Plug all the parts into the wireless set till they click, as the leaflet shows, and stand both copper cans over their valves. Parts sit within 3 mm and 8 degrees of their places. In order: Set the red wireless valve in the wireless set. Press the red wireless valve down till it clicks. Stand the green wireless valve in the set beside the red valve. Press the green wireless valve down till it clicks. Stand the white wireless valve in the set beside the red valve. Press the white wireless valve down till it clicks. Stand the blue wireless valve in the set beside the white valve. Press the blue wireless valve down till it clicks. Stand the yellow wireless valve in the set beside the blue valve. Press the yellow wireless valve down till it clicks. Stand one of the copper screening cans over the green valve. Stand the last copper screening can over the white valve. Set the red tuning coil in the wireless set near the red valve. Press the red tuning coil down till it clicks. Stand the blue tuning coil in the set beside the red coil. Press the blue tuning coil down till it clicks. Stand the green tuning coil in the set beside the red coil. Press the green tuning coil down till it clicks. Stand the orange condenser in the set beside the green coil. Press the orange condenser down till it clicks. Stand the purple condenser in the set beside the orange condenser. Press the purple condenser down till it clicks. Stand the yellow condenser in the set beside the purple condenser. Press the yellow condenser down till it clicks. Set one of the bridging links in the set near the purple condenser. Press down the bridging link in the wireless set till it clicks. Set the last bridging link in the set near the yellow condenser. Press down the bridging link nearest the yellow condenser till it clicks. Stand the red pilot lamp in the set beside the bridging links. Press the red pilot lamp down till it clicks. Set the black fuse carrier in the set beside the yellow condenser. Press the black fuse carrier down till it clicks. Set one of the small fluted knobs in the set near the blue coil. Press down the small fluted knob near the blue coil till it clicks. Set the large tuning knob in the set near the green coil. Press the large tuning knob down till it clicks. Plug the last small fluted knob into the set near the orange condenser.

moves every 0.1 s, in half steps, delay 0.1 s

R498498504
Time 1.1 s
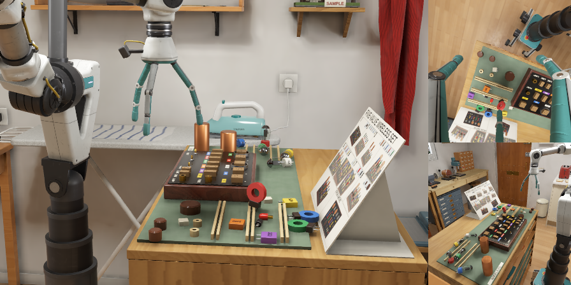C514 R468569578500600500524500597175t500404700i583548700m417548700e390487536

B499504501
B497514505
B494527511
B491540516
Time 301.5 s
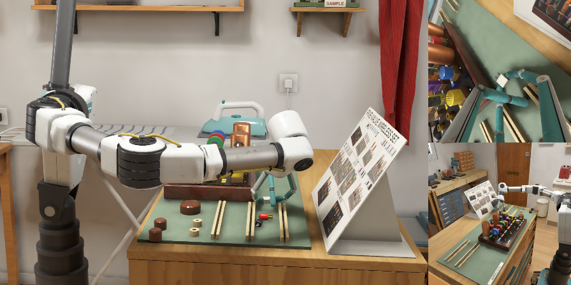C514 R538627617493576564509564424048t500554654i517509700m483508700e462580535

Ri478490495m524491494
Ri476492494m525493493
Ri476495494
Ri476498493m523497493
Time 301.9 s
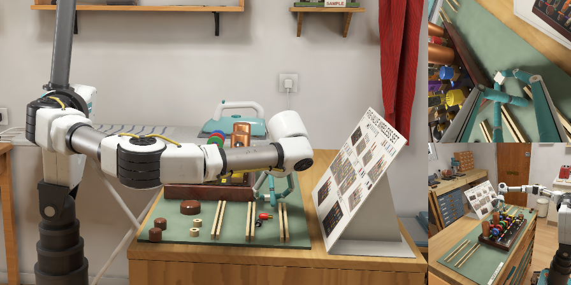C514 R538627617493576564509564424044t500554654i516502702m485502702e462580535

hold
hold
R498478501500502503500
R498458501499508506500
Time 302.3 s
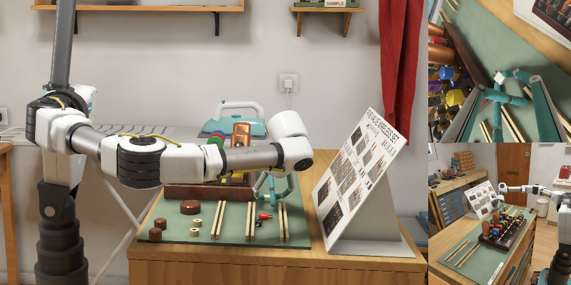C514 R538627617493576564509564424044t500554654i516503702m485502702e462580535

R497424502498524518500e503464500
R495396504497542534500e503448500
R494372502497562551500e500434500
R492358503497578564500
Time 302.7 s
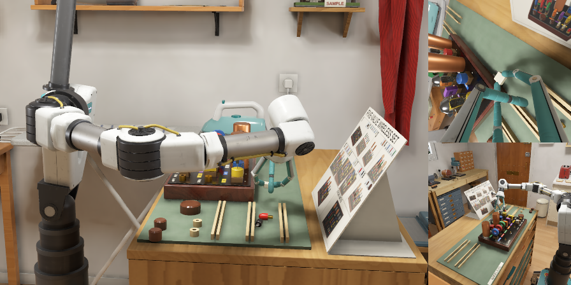C514 R538615617493576565490564424044t500554654i516503702m485502702e462576535

R485360503499584570500
R473368507498588573500
R449390515499588574500
R425410522499588577500
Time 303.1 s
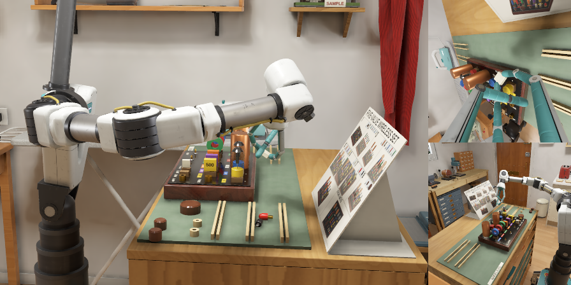C514 R536593618495574567435549441044t500554654i516503702m485502702e461564535

R403434530501590580500e440464454
R392452531502590582500
R387470535504590584500
R383482535504590584500
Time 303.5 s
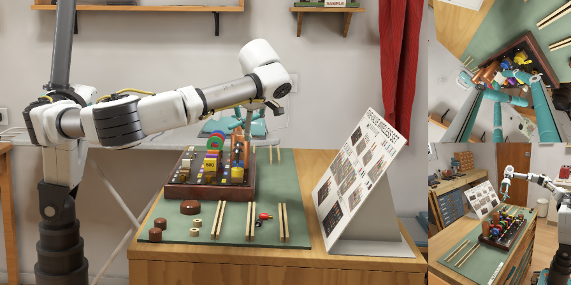C514 R521582622497572569402512484044t500554654i516503702m485502702e452557528

R381492537503590586500
R379496538503588586500
R376502537504588588500e419494460
R376508537506586587500e419496462
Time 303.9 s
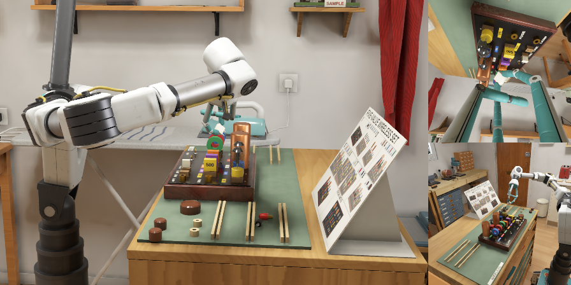C514 R503581628500570572412466532044t500554654i516503702m485502702e440555521

R383518535506578580500
R395528532505570573500
R422546525505560565500
R447564516505554558500
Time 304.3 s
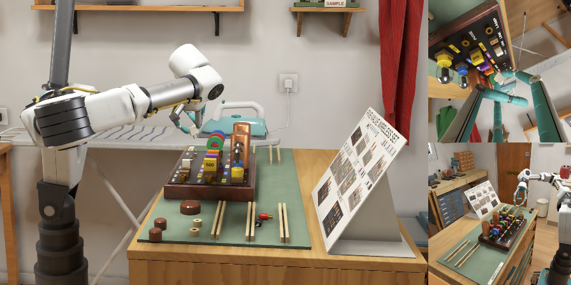C514 R485584633502567574455435561044t500554654i516503702m485502702e428554515

R470584509504550554500
R486598505505546551500
R494592502504534536500
R497576502501520522500
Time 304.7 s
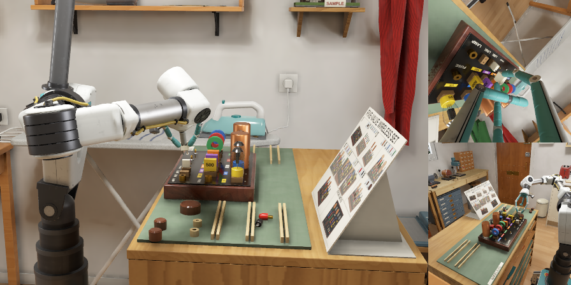C514 R480598635502566575494425566044t500554654i516503702m485502702e423559512

R497546502
hold
hold
R498500501500500500500
